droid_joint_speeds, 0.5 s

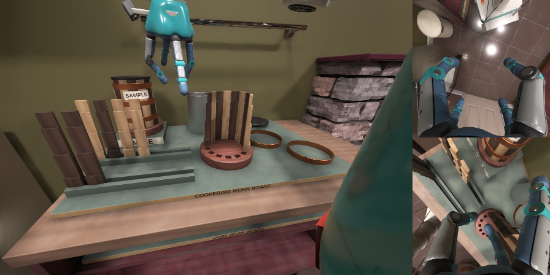R joints 85 70 -64 122 -92 93 2, 430 -258 237, 24 -8 -97, -37 -93 -2, 19, tips 0 -17 123, 95 0 110, 0 16 123, -92 0 112. L joints 82 100 -58 130 -65 94 -101, 314 359 282, 1 -1 -100, -89 -46 0, 102, tips 0 58 123, 58 0 123, 0 -58 123, -58 0 123. Torso joints 450. Base. Head -46 26. Camera 140 -66 254, 62 -65 -43, -72 -69 0

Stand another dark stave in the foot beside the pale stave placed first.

[0.02, -0.56, 0.01, -0.37, -0.03, -0.24, -1.45, 0.84, 0.000, 0.000, 0.000, 0.000, 0.000, 0.000, 0.000, 0.000, 0.000, -0.003, 0.000, -0.003, 0.00, 0.00, 0.00, 0.00, 0.00, 0.00, 0.00, 0.19, 0.000, 0.000, 0.000, 0.000, 0.000, 0.000, 0.000, 0.000, 0.000, 0.000, 0.000, 0.000, 0.000, 0.000, 0.000, 0.000, 0.00, 0.00]
